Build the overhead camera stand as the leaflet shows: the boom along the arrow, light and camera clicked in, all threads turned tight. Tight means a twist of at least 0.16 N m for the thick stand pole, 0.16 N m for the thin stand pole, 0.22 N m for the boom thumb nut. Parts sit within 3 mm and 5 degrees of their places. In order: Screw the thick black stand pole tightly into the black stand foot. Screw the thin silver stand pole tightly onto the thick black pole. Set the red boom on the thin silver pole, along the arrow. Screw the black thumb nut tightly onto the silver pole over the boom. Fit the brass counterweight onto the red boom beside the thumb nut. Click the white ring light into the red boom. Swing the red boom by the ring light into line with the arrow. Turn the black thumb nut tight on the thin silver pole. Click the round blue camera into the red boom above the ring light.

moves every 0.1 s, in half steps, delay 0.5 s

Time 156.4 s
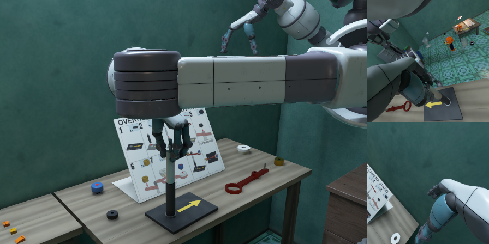C518 R557542630500600500414500551119t521486652i534630654m509630655e673548642 L487602487501600501416500554019t523464653i535425656m509424655e482532398

L500500496500384500500t500502500i499493500m500496500e540504402
L500500496502382500500t500499500i499500500
L500498498502382500500t500496500i499500500e558500390
L502500498502384500500t500494500i500503500m500504500
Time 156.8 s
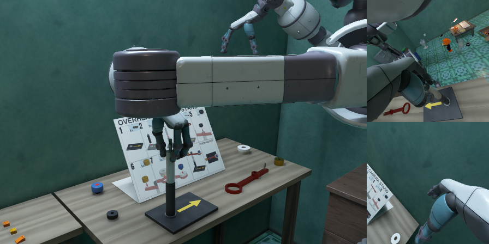C518 R557542629500600500414500551119t521486652i534630654m509630655e673548642 L487602487500600500413500549025t522467653i535423655m509421654e482532398

L502498500504388500500i500504500m500505500
L502502498504398500500t499496500m500505500e564496410
L502500498504408500500t499496500i500505500m500505500
L500498500504418502500t500496500i500504500m500505500
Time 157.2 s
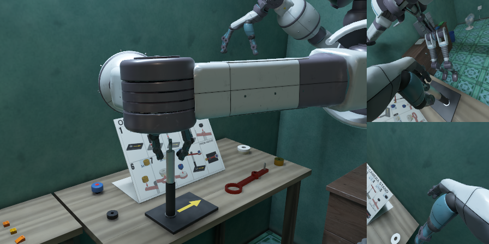C518 R557542629500600500414500551119t521486652i534630654m509630655e673548642 L487602487499600499404499473040t522472653i534412654m509413654e489533380

L502498502502426502500t500496500i500504500m500505500
L502498502502450500500t500501500i500505500m500505500
Lm500505500
L500500500502518500500i500505500m500500499
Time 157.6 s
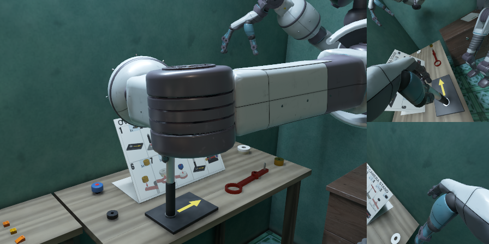C518 R557542629500600500414500551119t521486652i534630654m509630655e673548642 L487602486500600499450499413029t522466653i533415654m509418654e501533361

L500502500500548502500i500505500m500499500
L498502500500570500500i500505500e466496540
L498500500500580500500i500505500
L498500502500592498500t501496499i500501499m500501499
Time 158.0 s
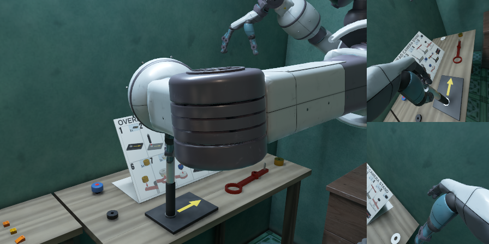C518 R557542629500600500414500551119t521486652i534630654m509630655e673548642 L487602486500600499497499400022t521465654i533421655m509423655e508533352

L500502500498602498500t501490498i499504498m500504498e438500586
L498500502498610498500t501484496i499506497m500507497
L496500502498614500500t501483495i499508497m499507497e436496608
L498500504498616500500m499508497
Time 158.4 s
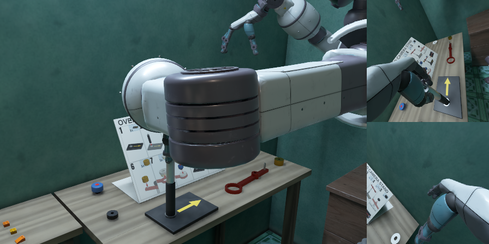C518 R557542629500600500414500551119t521486652i534630654m509630655e673548642 L487602486500600500471500404021t521466653i534426655m509423655e506533356

L498498504496616500500t500485496i498508498e446492614
L500498504496616500500t499486496
L500498504496614502500e464488598
L500498504498580502500
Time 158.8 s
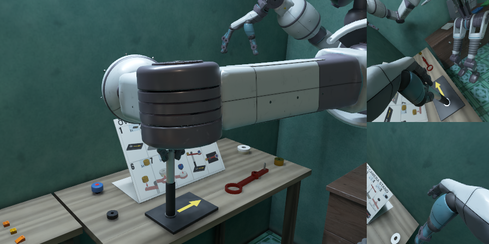C518 R557542629500600500414500551119t521486652i534630654m509630655e673548642 L487602486500600501416500445017t522463653i534427654m509424654e495533371

L500498504496536502500
Lt497486496i498509497
hold
L500498504500500502500t497488497i499508498m500506498
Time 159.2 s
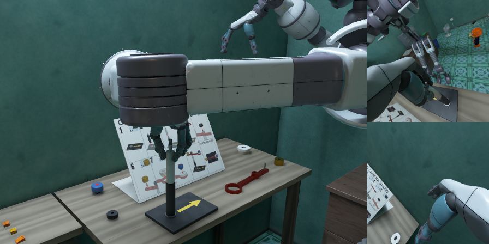C518 R557542629500600500414500551119t521486652i534630654m509630655e673548642 L487602486501600501403500524016t523462653i534427655m509425654e484532391

Lt499495499i500503499m500502499
Lt501500500i500499500m500500499
Lt501501500m500499500
Lt500501500i499499500
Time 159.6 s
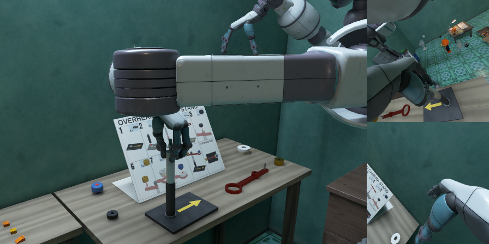C518 R557542629500600500414500551119t521486652i534630654m509630655e673548642 L487602486501600500417501556016t523462653i534426655m509425654e482531399

Lm500499500
Lt499502500i499499500m500498500
Lt499506500i500494499m500494500
Lt499508500i499488499m500491500
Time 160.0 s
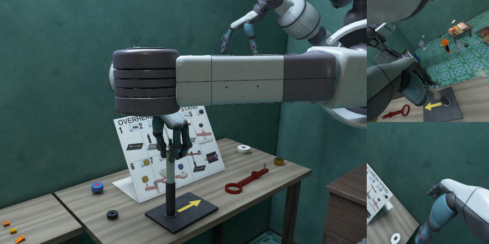C518 R557542629500600500414500551119t521486652i534630654m509630655e673548642 L487602487501600500418500557018t523463653i535426655m509424654e482531399

L500500500t499506500i499488499
Lt499502500i500495500
hold
Li500502500
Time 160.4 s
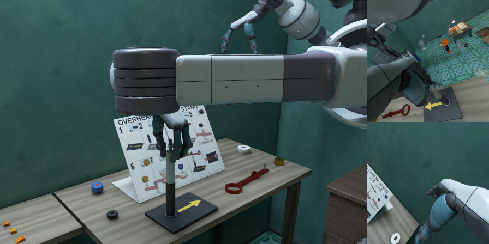C518 R557542629500600500414500551119t521486652i534630654m509630655e673548642 L487602487500600500418500557022t523465653i534422655m509422654e481531400

hold
Li500501500
Lt499500500
L500500500500496500500
L500500500500462500500
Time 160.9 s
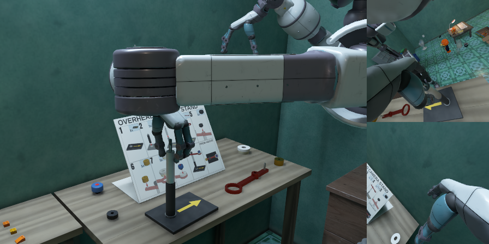C518 R557542629500600500414500551119t521486652i534630654m509630655e673548642 L487602487500600500417500556038t522471653i534412654m509414654e481531400

L500500498500420500500e520504440
L498502496500392500500
L498500496502384500500e542502398
L500502496502384500500
L500498498502384500500t500499500e558500388
L502500498502386500500t500496500i500504500m500504500
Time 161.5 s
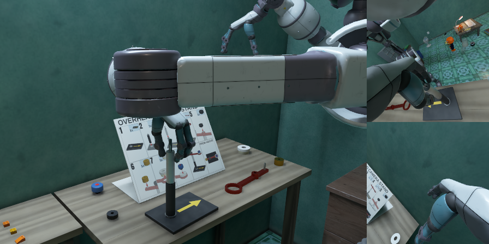C518 R557542630500600500414500551119t521486652i534630654m509630655e673548642 L487602487500600500409500542037t521471653i534413654m509414654e482532398

L502498498504388500500t500495500
L502498498504396500500t500495500i500505500m500504500e564498412
L502500500504406500500t500496500i500505500m500504500
L500498502504418502500t500496500i500505500m500504500
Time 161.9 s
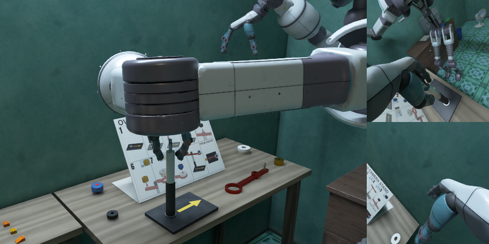C518 R557542629500600500414500551119t521486652i534630654m509630655e673548642 L487602487499600499407499464037t521471653i534413654m509414654e489532380

L502500500502428502500t500496500i500505500m500504500
L502498500502452502500t500501500i500505500m500504500
Li500505500m500504500
L500500500502516500500i500505500m500504500
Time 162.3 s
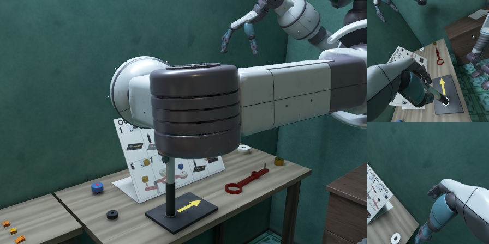C518 R557542629500600500414500551119t521486652i534630654m509630655e673548642 L487602486500600499458499409028t521466653i534418655m509418654e501533361

L498502500500548500500t500498500i500501500m501500500e480494522
L498502500500568500500t501491498i499503498m500502498
L498502500500578498500t501485496i499506497m500505497
L500502500500590498500t501484495i499508497m499507497
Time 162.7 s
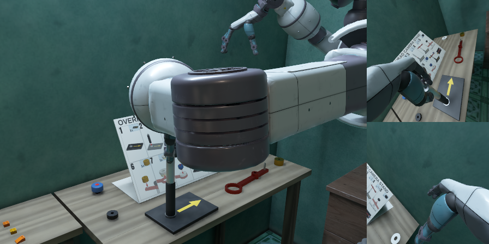C518 R557542629500600500414500551119t521486652i534630654m509630655e673548642 L487602486500600499499499400021t521465653i534424655m509423654e509533352

L500500502500600498500t501485496e440500582
L498500502498608500500i498508498
L498498502498612500500e436494606
L500500502496614500500
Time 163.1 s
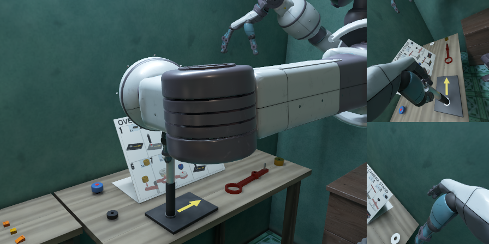C518 R557542630500600500414500551119t521486652i534630654m509630655e673548642 L487602486499600500465500406018t522463653i534425655m509424654e506532355

L500500502496614500500t500488497m500505498e446492612
L500500502496614500500t500495499i500503499m500502499
L498498502496612502500t500500499i500499500m500499500e464490596
L498498502496578502500t500501500
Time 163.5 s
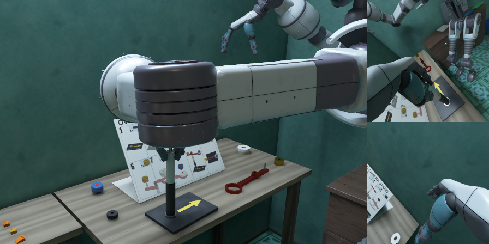C518 R557542629500600500414500551119t521486652i534630654m509630655e673548642 L487602486499600501412500452016t522461653i534425655m508425654e495533370

L500498502496536502500i500499500m500499500
Lt500501500
L500500498498498502500t500502500i500499500m500497500
L500502500500464500500t500506500i499493499m500493500
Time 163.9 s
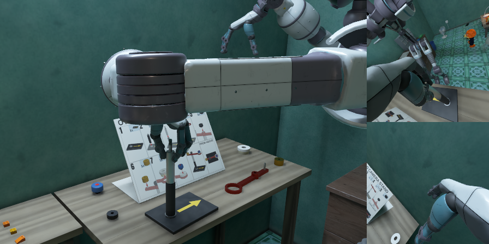C518 R557542629500600500414500551119t521486652i534630654m509630655e673548642 L487602486501600502405500530017t522462653i534425655m508424654e485532390

L500502500500420500500t500508500i499490499m500491500e520504440
L498500498500392500500t500505501i500492500
L500500496500386500500t500502500m501497500e540502404
L500500496502384500500
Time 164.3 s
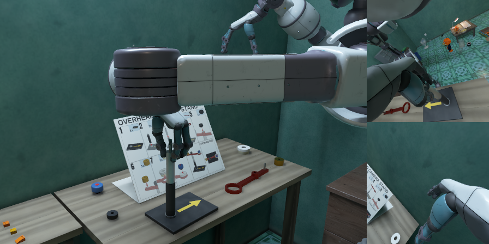C518 R557542629500600500414500551119t521486652i534630654m509630655e673548642 L487602487500600500415500553021t522464653i534423655m508423654e482531399

L500500498502384502500t500497500i500501500e558500392
L500498498504386500500t500495500i500505500m500503500
L502498500504392500500i500505500m500504500
L502500498504400500500t499496500i500505500e562498414
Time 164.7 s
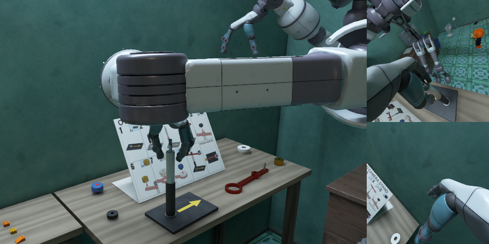C518 R557542630500600500414500551119t521486652i534630654m509630655e673548642 L487602487500600499400500500037t522471653i533413654m508414654e485532389

L502498500504410502500t499496500i500506500m500504501
L502498500504418502500i500505500m500504501
L502498502502428500500t500496500i500506500m500505500
L502498502502452500500t500501500i500506500m500506500
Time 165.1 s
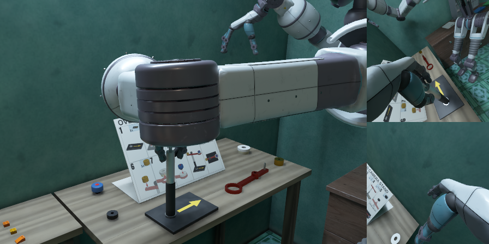C518 R557542630500600500414500551119t521486652i534630654m509630655e674548642 L487602486500600499430499428032t522467653i534416655m509415654e496532369

Li500506500m500506500
L500502500502516502500i500501500m500502500
L498502500502548500500t501492499i499502499m500501499
L498502498500570500500t502485497i499505498m500504498e468496536
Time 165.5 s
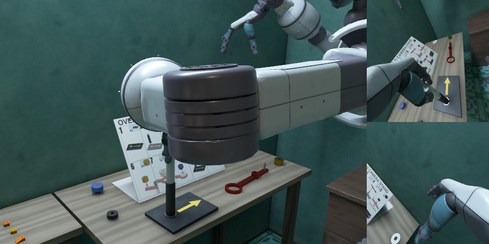C518 R557542629500600500414500551119t521486652i534630654m509630655e673548642 L487602486500600499485499401022t521464653i534422655m509420655e506532355

L498502500500578500500t502481495i498509497m499506497
L498500502500588500500t501483495m499507497
L500500502498600498500i498510497m499508497e440498582
L498500502498608498500m500508497
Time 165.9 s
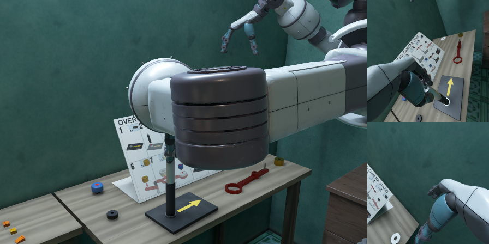C518 R557542630500600500414500551119t521486652i534630654m509630655e673548642 L487602486500600500490500400020t521465653i534426655m509425655e508532352

L498500502498612500500e436494606
L500500502498614500500
L498500502496616500500e446492612
L498500502496616500500
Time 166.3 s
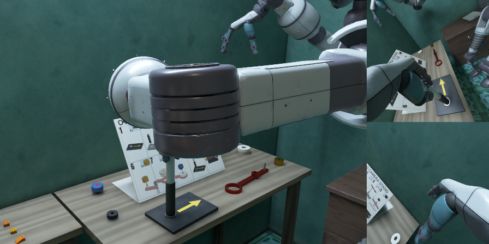C518 R557542629500600500414500551119t521486652i534630654m509630655e673548642 L487602486499600501437500422017t521462653i534425655m508425654e501533361

L498500502496612502500e464488596
L500500502496578502500
L500498502496536502500
hold
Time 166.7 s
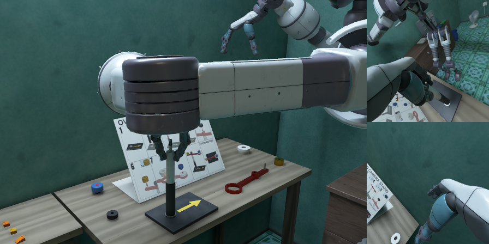C518 R557542629500600500414500551119t521486652i534630654m509630655e673548642 L487602486500600502401500490016t521462653i534426655m509425654e489532380

hold
Lt500486496i499509497m500506497
Lt500494499i499504499m500503499
Lt500501500i500499500m499500500
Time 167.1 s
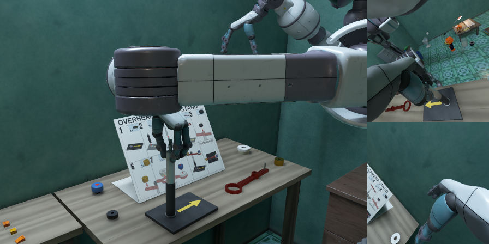C518 R557542630500600500414500551119t521486652i534630654m509630655e673548642 L487602487501600501415500552016t522462653i534426655m509425655e482531397

Lm500499500
Lt500501500i500499500
Lm500499500
Lt500502500i499498500m500498500
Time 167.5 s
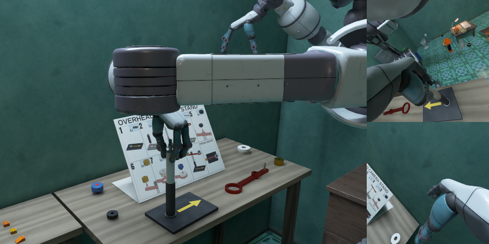C518 R557542629500600500414500551119t521486652i534630654m509630655e673548642 L487602487501600500415500553017t521462653i534426655m509425655e482531399

Lt500506499i499493499m500493499
Lt500509500i499487499m500490499
Lt500506500i500490499m500492500
Lt500502500i500496500m500497500
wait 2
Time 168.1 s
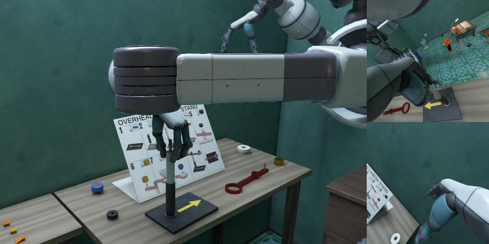C518 R557542630500600500414500551119t521486652i534630654m509630655e673548642 L487602487500600500415500553023t521465653i534422655m509422655e482531399

Li500501500
hold
hold
L500500500500496500500
L500500500500464500500
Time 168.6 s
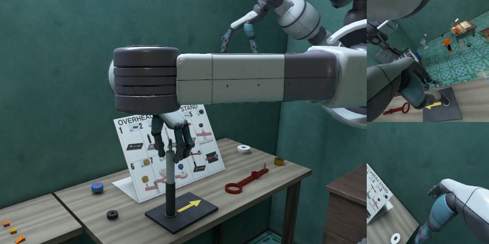C518 R557542629500600500414500551119t521486652i534630654m509630655e673548642 L487602487500600500415500553038t521471653i533413655m509413654e482531399

L500502500500422502500e520504442
L500502500502394502500
L500500498502386500500e542504398
L502500498502384498500
L502498500502384500500i500501500e556502394
L502498500504388500500t500497500i500504500m500504500
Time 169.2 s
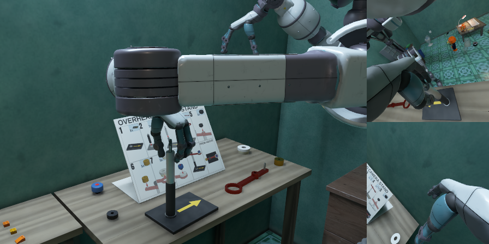C518 R557542630500600500414500551119t521486652i534630654m509630655e673548642 L487602487500600499408500539038t521471653i533413655m509413654e482531397

L502500500504392502500t500496500i500505500e566498398
L502500498504400500500i500505500m500504500
L502498500504408500500t500497500i500505500m500504500
L502498500504418502500t500497500i500505500m500504500
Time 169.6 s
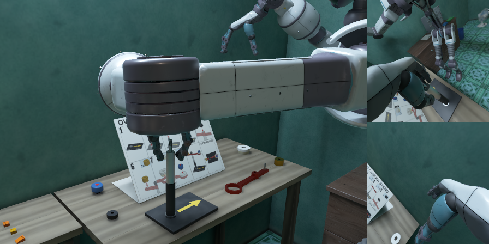C518 R557542629500600500414500551119t521486652i534630654m509630655e673548642 L487602487500600498408499461038t521471653i533413655m509413654e490532379

L502498502504428502500t500497500i500505500m500504500e538498458
L502498502504454502500t500497500i500505500m500504500
Lt500497500i500505500m500504500
L500502502500516500500t500501500i500505500m500504500
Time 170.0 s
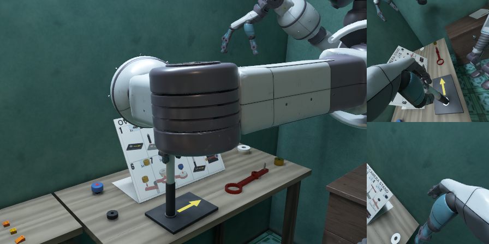C518 R557542629500600500414500551119t521486652i534630654m509630655e673548642 L487602486500600499458499409029t521468653i533419655m509418654e501532361

L498500502500544500500t500502500m500499500
L498502502500564500500t500495499i500502499m500501499
L498502500500574498500t501486497i499504498m500504498e462496544
L498500500500584498500t501482495i499507497m500507497
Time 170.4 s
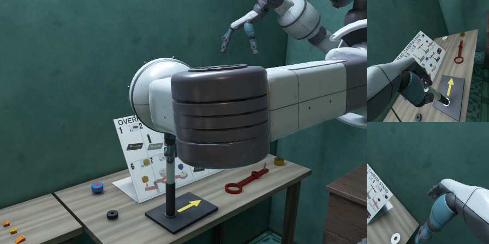C518 R557542629500600500414500551119t521486652i534630654m509630655e673548642 L487602486500600500499500400021t521465653i533425655m509423654e509532352

L498500500500594500500
L498500502498602500500t500485496i499509497m500507498e440498586
L498498504498606500500
L498498504496608500500e440494608
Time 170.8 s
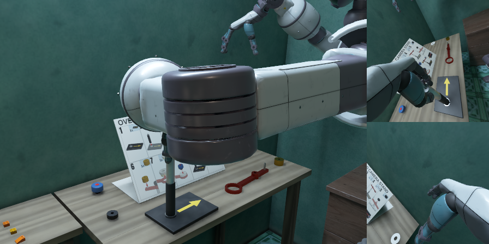C518 R557542630500600500414500551119t521486652i534630654m509630655e673548642 L487602487499600500467500406019t522465653i534427655m509424654e506532355

L498500504496608500500t500487497i498507498m499506498
L498500504496610500500t500495499i499503499m500502499e454490602
L500500504498606500500t499500500i500500499m500499500
L500498504496574500500t499501500i500499500
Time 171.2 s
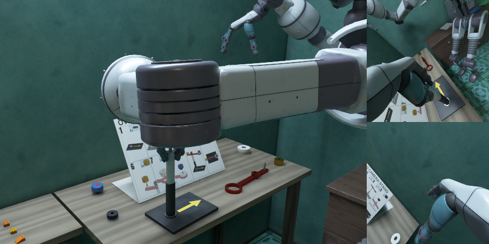C518 R557542629500600500414500551119t521486652i534630654m509630655e673548642 L487602486499600501416500446016t522462653i534427655m509425654e496532368

L500500502496534502500m500499500
Lt499501500m500499500
L500500500498498502500t500503500i500500499m500497500e498492506
L500500500500466500500t500507500i500494499m500493500e508494478
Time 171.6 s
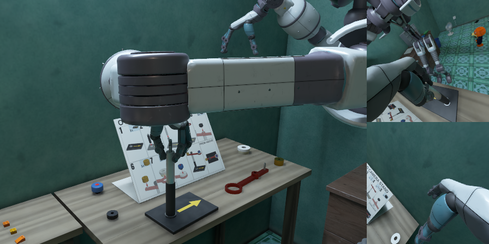C518 R557542629500600500414500551119t521486652i534630654m509630655e673548642 L487602486500600502402500520018t523463653i534426655m509424654e486532388

L498500502500424500500t499508500i500487499m500491500
L498500498500398500500t499505500i499488500e534506414
L500502496500390500500t499501500i499495500
L500498496502390500500e550502398
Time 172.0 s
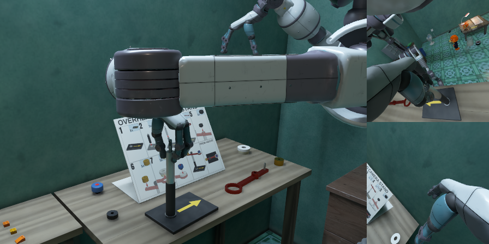C518 R557542629500600500414500551119t521486652i534630654m509630655e673548642 L487602487500600500409500542021t522464653i535424655m509423654e483531396

L502498496502390500500t500497500i500500501m500501500
L502498498502394500500t500494500i500503500m500504500
L502500500504398500500i500505500m500505500e562502410
L502500500504408502500t500496500i500506500m500505500
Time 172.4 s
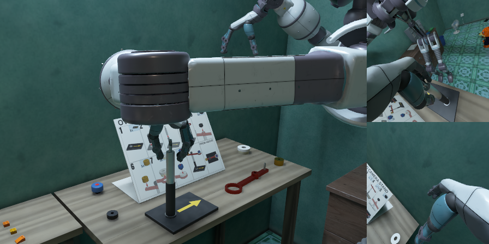C518 R557542630500600500414500551119t521486652i534630654m509630655e674548642 L487603487500600499400500491039t522472653i534412654m509414654e486531387

L502498498504416502500t500497500i500505500m500505500
L502500498502424500500t500497500i500505500m500505500
L502498500502432500500t500501500i500505500m500505500
L500498502502456502500t500502500i500505500m500505500
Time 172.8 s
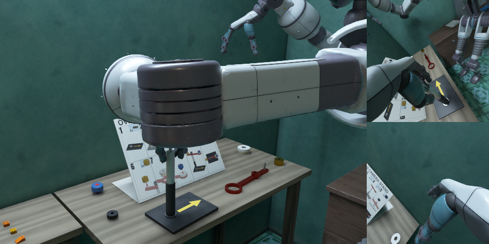C518 R557542629500600500414500551119t521486652i534630654m509630655e673548642 L487602487500600498434499425033t522468653i534413655m509416654e496532368

L500498502502480502500i500505500m499500500
Li500505500m500499500
Li500505500
Li500506500
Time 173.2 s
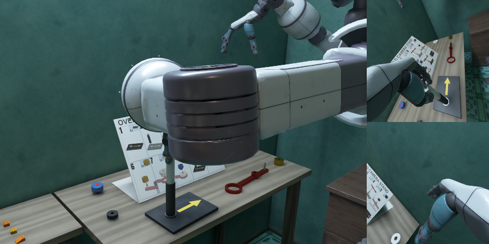C518 R557542629500600500414500551119t521486652i534630654m509630655e673548642 L487603486501600499486499401023t521465653i534420655m509422654e506532355

L500500500502512500500t500496499i499502499m500502499e496494506
L500500498500538500500t501489498i499504498m499505498
L500502498500564500500t501485496i498506497m499507497
L500502500500580500500t501483496i498509497m499508497
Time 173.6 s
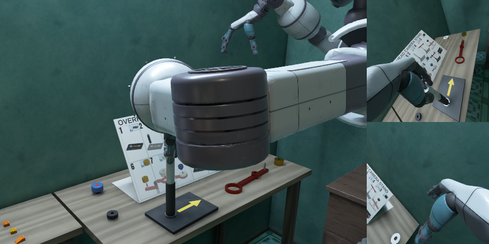C518 R557542630500600500414500551119t521486652i534630654m509630655e673548642 L487602487500600500500500400022t521467653i534426655m509423655e509532352

L500502500500590498500t501482495i498510497m500509497e450496562
L498500498498600498500t501479494i498511496m500510496
L498500498498608500500t501477492i498513495m500511495
L500500500498614500500t501474491i497514494m499512494e436498604
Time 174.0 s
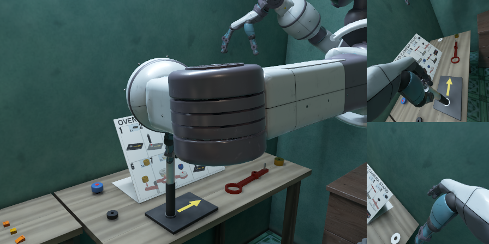C518 R557542629500600500414500551119t521486652i534630654m509630655e673548642 L487602486500600500483500401018t522464653i534428655m509425654e508532353

L498500500498596498500
L498500500496554498500
hold
hold
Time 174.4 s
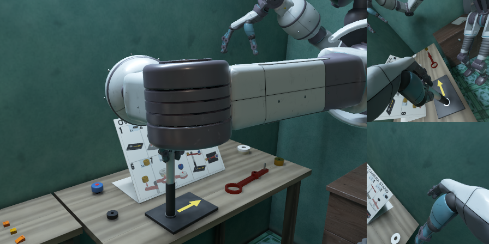C518 R557542629500600500414500551119t521486652i534630654m509630655e673548642 L487602486499600501427500432016t522463653i534428655m509425654e499531364

hold
L500500500500544500500t500481494i499511496m500509496e482494538
L498500500500580500500t499483495i499510497m500508497
L498500502498566500500i499509497
